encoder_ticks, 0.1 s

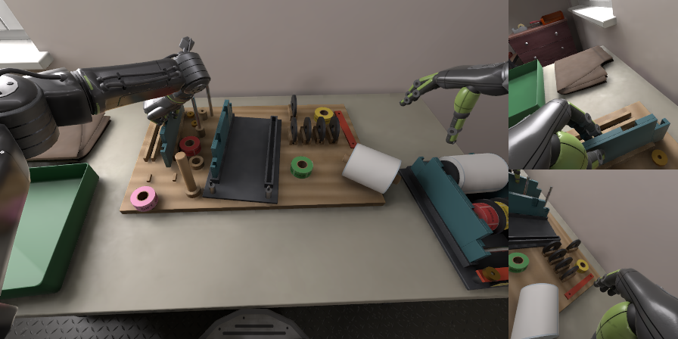R joints 104 80 -93 105 96 -58 0, 486 -356 221, 6 4 -100, 90 43 8, 96, tips 15 -12 123, 21 106 124, 4 106 126, -12 107 122, -28 105 102. L joints 91 22 -105 68 58 -94 148, 643 238 102, 37 2 -93, 3 -100 -1, 6, tips 15 -35 124, 24 -56 126, 6 -56 125, -10 -42 56, -22 -41 51. Torso joints 343. Base. Head 0 52. Camera 99 -1 545, 62 0 -79, 0 -100 0
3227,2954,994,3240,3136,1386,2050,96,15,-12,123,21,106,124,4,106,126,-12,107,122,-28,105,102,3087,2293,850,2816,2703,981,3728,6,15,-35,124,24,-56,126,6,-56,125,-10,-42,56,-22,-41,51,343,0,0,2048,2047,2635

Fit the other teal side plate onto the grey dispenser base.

3227,2956,994,3242,3136,1385,2050,96,15,-13,123,21,106,124,4,107,125,-12,106,122,-28,105,101,3116,2300,867,2833,2713,951,3712,0,18,-61,112,21,-42,119,5,-44,118,-10,-43,56,-21,-41,51,343,0,0,2048,2047,2635
